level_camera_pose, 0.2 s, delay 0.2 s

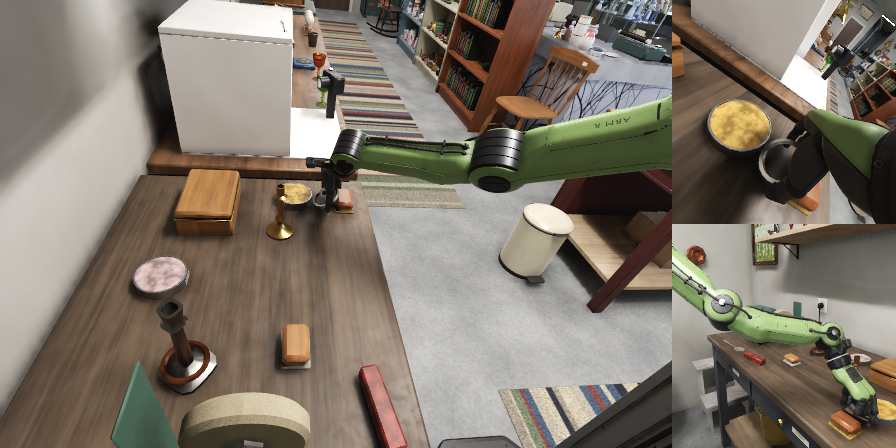R 33 558 767, -3 100 -4, -13 3 99, 41, tips 15 8 125, 15 85 126, 6 44 66, -10 41 58. Camera 1442, 7 64 76, 99 -10 0
R508640442497600496487503599041t500500500i500500500m500500500r500500500

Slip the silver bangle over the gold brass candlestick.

R505630439490599500490499599026t500509500i500493500m500500497r500501498
